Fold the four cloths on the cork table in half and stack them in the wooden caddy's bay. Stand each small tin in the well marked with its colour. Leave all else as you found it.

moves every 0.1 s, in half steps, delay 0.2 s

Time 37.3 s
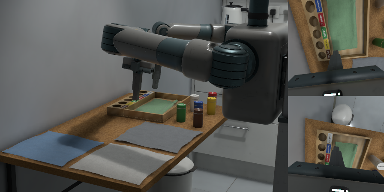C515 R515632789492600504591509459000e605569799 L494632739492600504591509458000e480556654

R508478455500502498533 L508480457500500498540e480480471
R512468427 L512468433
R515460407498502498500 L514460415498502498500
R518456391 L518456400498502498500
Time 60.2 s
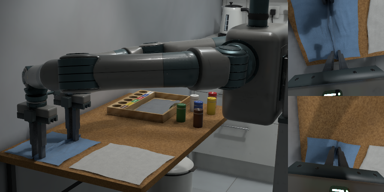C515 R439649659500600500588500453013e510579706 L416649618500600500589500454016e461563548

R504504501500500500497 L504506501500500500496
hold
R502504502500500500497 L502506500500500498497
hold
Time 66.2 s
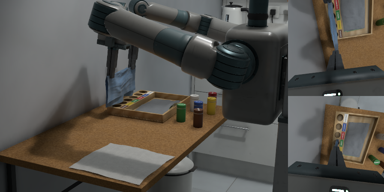C515 R491605773489599505590512458002e577560792 L470605730489599505590512458002e475537641

R542504587503500505500 L542506585503500505500
R536506574 L536506572503500507500
R528508557503500505500 L527506554503500507500
R522508542503500505500 L521508539503500507500
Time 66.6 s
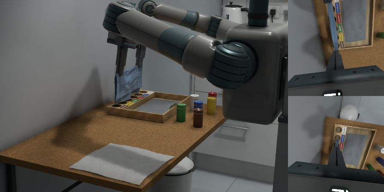C515 R498606788486599506590515458002e588561795 L478607745487599506590514458002e484539655

R519512525505500507500 L517514523503500507500
R515518510505500507500 L517522508503500507500
R518530499505500509500 L517530496505500509500
R522538489505500509500 L522538489505500509500e491508493
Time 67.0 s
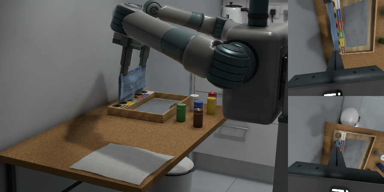C515 R501609793483598508589518459002e594563797 L481609750483598507589518459002e488541660

R526544486505500511500 L525542483505500511500e489506490
R531544482505500511500 L529544482505500511500e491504491
R535540481505500511500 L535540479505500511500
R539536479505500511500 L542538478505500509500
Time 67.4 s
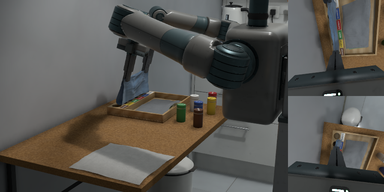C515 R504615792478597510588524459002e601566798 L484615749478597510588524459002e486541658

R546532476505500511500 L548534475505500509500
R552532473505500509500 L552532473505500509500
R556530474505500509500 L554530473505500509500
R556530474503500508500 L554528473503500508500
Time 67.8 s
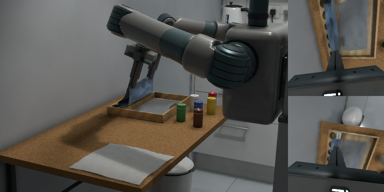C515 R511621788473595513587530460002e611569799 L491622746473595513587530460002e485541657

R552528475503498508500 L552528473503500508500e511496510
R550526477503500508500 L548528475503500508500
R546526478503500508500 L546526476503500508500
R546524478503500507500 L544526478503500507500
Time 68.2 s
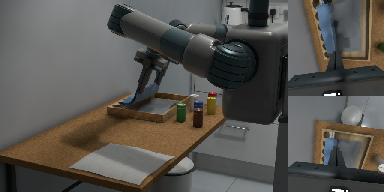C515 R519626785468594515585535461002e621571799 L499626742468594515585535461002e486540657

R544526478503500507500 L544526476503500507500
R544526478503500507500 L544528476503500507500
R546532478505500509500 L548532477503500508500
R550534477505500509500 L548534477505500511500
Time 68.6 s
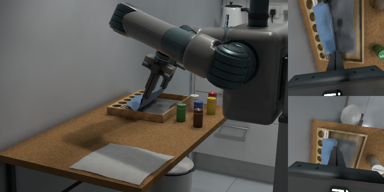C515 R526631781464592516583539462002e630572798 L506631739465592517584539461002e488540659

R550536477505500509500 L548536477
R546534478503500507500 L546536476503500508500
R539532481 L539532479e521512523
R533528482502500502500 L533528482
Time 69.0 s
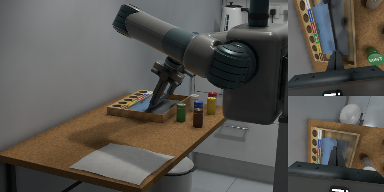C515 R533636778460590519581544462002e639572796 L513637735460590519581544462002e491542662

R526522488 L524522485
R520518489 L518518488
L511510492
hold
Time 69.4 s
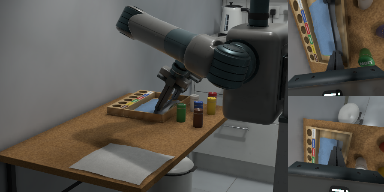C515 R537640776459589519581545463002e642572796 L517641733459589519581545462002e493543664

hold
hold
R502498498500500500516 L500498498500500500516
hold
R500498498 L500498498
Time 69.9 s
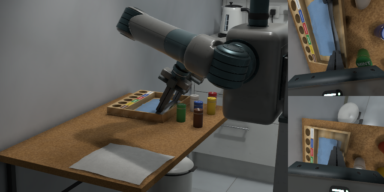C515 R538642776459589519581545463002e644572795 L518642733459589519581545462002e493544665

hold
R500496498
R505490497 L505490497
R509482495 L509482495
R513472492 L513472492
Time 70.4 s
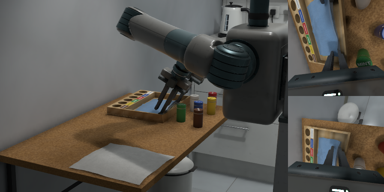C515 R538641776459589519581545463018e644572795 L518642733459589519581545462018e493544665

R516466490 L516466490
R518462488 L518464488
R518462488 L520464489
R518462490 L520462491
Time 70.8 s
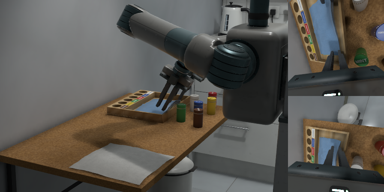C515 R540638775459589519581545463018e645571795 L520638732459589519581545462018e493542665

R515460492 L515460492
R509458491497498495500 L509458491499500496500
R501456492495500489500 L501458492495500489500
R493456491492500483500 L493456491492500483500
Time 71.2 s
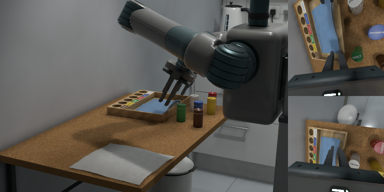C515 R543631774459589519581545463018e648569794 L523631731459589519581545462018e494538664

R488458488489500476500 L489456490489498476500
R488462488488500474500e427494518 L488460488490498474500
R490466488490500474500 L489466490489500476500e470500469
R493476491 L493478491492500483500e481500479
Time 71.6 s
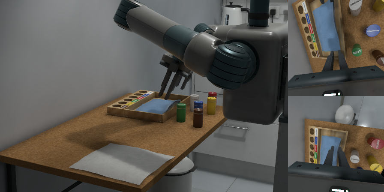C515 R541625773469594514585534460018e640568796 L522625730469594514586534461018e489536659

R497484493
R501492496499500496500
L500496498
hold
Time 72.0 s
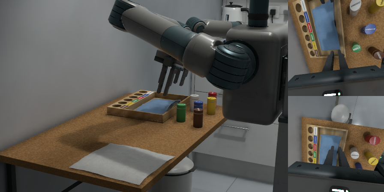C515 R541622772476597511588526460018e634567798 L521622729476597510588526460018e487536656

hold
hold
R500498498
R497498490500500500527 L498498488500500500527
R494496473 L494494473
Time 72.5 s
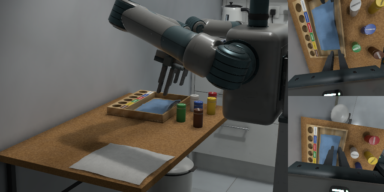C515 R541622772477597511588526460018e633567798 L520622729476597510588526460018e487536656

R489492452500500498500 L487492452500500498500
R483490433498500498500 L483490435501502496500
R479488420499500496500 L479490420499502496500
R477488410499500496500 L476490412499502496500
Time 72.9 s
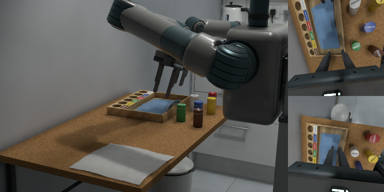C515 R539622768477597511588525460018e628568799 L519622725477597510588525460045e483535652

R476488402499502496500 L473488403497500495500
R473488393497502495500 L471488395497500495500e451486416
R470488387497502493500 L469488389497500493500e451486406
R468488382497500493500 L468490382497502493500
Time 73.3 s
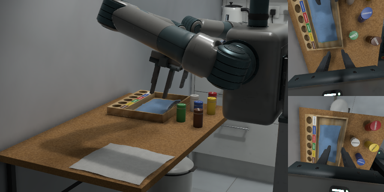C515 R535620754479597510588523459045e612568799 L515620711479597510588523459045e475533640

R469490378497500493500 L467490378497502493500
R469490378497500493500 L467490378495502493500
R469490378497502493500e353488457 L467490378
R469492378 L467492380495500495500
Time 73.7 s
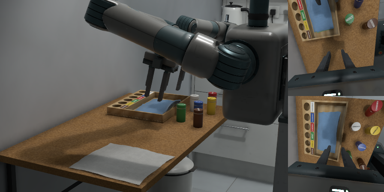C515 R530619736482598508589519458045e589568796 L509619693482598509588520458045e467531623

R471494381497502495500 L468494382497500495500
R470494385497500495500e374470436 L470496385497500493500
R471496389497500493500e383458431 L471498389
R471498391 L471498391497500495500
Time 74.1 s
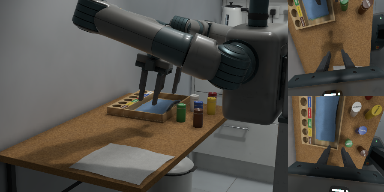C515 R525618717485599507589516457045e566565787 L504618675485599508589517457045e461532604

R473500389497502495500 L469500391495502495500e490510373
R472500387497502495500 L469500389495502495500e495510366
R470502383497502495500 L468502384495502493500
R469504378497500493500 L469504380
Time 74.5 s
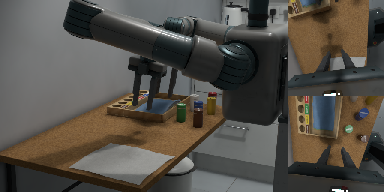C515 R520618700488599506589513456045e548560775 L499618658488599506589513456045e459533583

R469506376497500493500 L467506378497500493500
R469506374497500493500 L467508378497500495500
R469508376497502495500 L467508378497500493500
R469508378497502495500 L469510378497502495500e548540345
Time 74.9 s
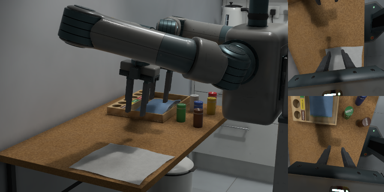C515 R514618681492600505589509456045e532559759 L493619639492600505589510455045e461538559

R469510380497502495500 L469510380497502495500e558540351
R470512383497500495500 L470510385497502495500e564542362
R471514389496500497500 L471512391495500495500e564544374
R475514395496500497500 L473514395495500495500e567546384
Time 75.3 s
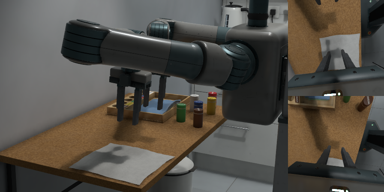C515 R509620662495600504589506455045e521560741 L487620620495600504589506455045e469544534

R476514402496502497500 L473516403497500495500e569542399
R478516410496502497500 L477516410
R479518418496500497500 L479518420496500497500
R484520429496500497500 L484518431496500497500
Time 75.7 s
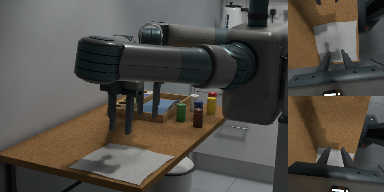C515 R504623645498600502589503454045e514562726 L482623604498600502589503454045e480551516

R486520441 L486520441
R490522454 L488522454
R493530467498500500500 L491528466498502500500
R495542477 L495542475
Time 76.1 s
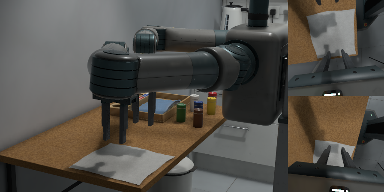C515 R501626634500600501589501454045e511565717 L479626593499600501589501454045e488556507

R496560483 L498558484
R498578488 L500578488500500500500
R499584490 L499584492
R501580494500500500500 L499578494
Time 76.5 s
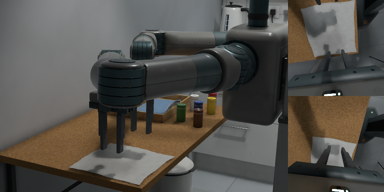C515 R500633630500600500589500454045e511571714 L478633589500600500588500453045e490560505

R503564496 L501562496500500500500
R502546498 L502544498
R502530500 L502528500
R502520500 L502518500
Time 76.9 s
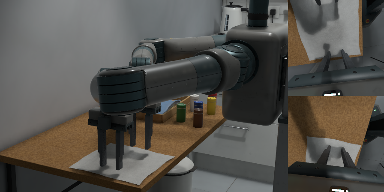C515 R499646629500600500589500454045e511578713 L477646587500600500589500454045e490563505

R502514500 L502512500
R502508500 L502508500
R502504500 L504506501
hold
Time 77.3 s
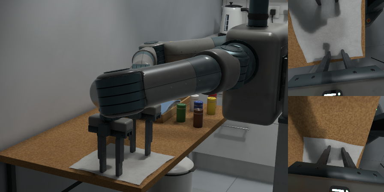C515 R499649629500600500589500454045e511579713 L477649587500600500589500454045e490564505

hold
R502504500500500500495 L504506501500500500495
hold
R502504500500500500495 L502506500500500500495
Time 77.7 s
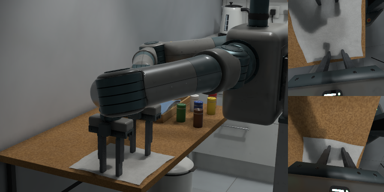C515 R499649629500600500589500454042e511579713 L477649587500600500589500454042e489564506

hold
R502504502500500500495 L502506500500500498495
hold
R502504502500500500495 L502506500500500500495
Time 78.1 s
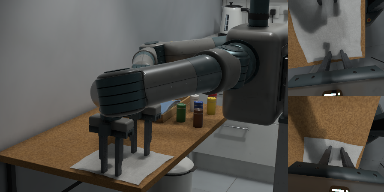C515 R500649629500600500589500454034e511580713 L477649587500600500589500453035e489564506

hold
R502504502500500500495 L504506499500500500495
hold
R502504502500500500495 L504506501500500498495
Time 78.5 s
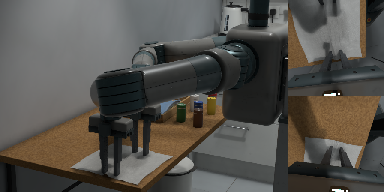C515 R499649629500600500589500454026e511580713 L477649587500600500588500453028e489564506

hold
R502504500500500500495 L502506500500500500495
hold
R502504500500500500495 L504506499500500500495
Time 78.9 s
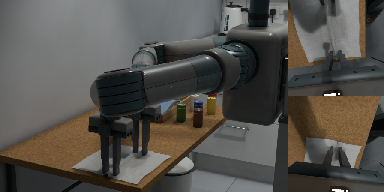C515 R499649629500600500589500454019e511580713 L477649588500600500588500453021e489564506

hold
R502504502500500500495 L502506500500498498495
hold
R502504502500500500497 L502506500500500500495
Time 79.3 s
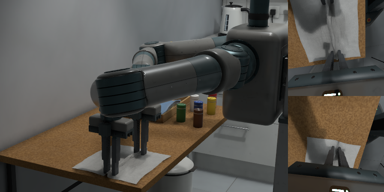C515 R499649629500600500589500454011e511580713 L477649587500600500588500453014e489564506

L504506499500500500500
R502504500500500500497 L504506499500500500497
hold
R502504502500500500497 L504506499500500498497
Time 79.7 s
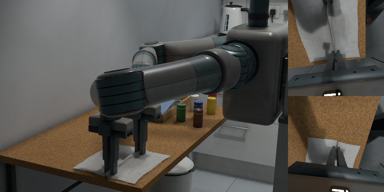C515 R500649629500600500589500454002e512580713 L477649588500600500589500454006e489564506

hold
L504506499
R502504502500500500504
hold
hold
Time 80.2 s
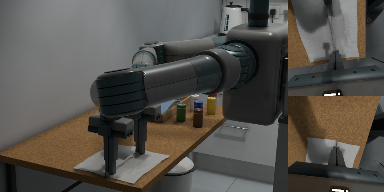C515 R500649629500600500589500454002e512580713 L477649588500600500589500454002e489564506

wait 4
R502488502502500500490 L504490501
R502470502 L504472501e502488500
R501448504 L504450503500500500500e505482497
R503432505 L503432505e505476497
R505422509 L503422507
R503416510 L503418510
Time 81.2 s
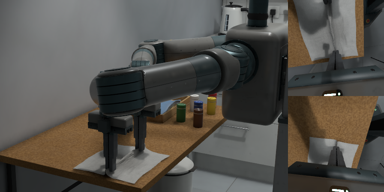C515 R499644629500600500589500454002e511577713 L477645588500600500589500454002e490563505

R503414510 L503416510
R502414512 L502414512
R504418515 L502416512
R504422515 L502422514
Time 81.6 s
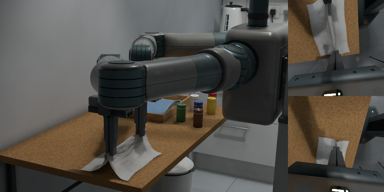C515 R499630631500600500589500454002e511568714 L477630589500600500589500454002e490558505

R504430517 L504432517
R501440518 L501440518
R501452522 L503452523
R502460529 L502460529
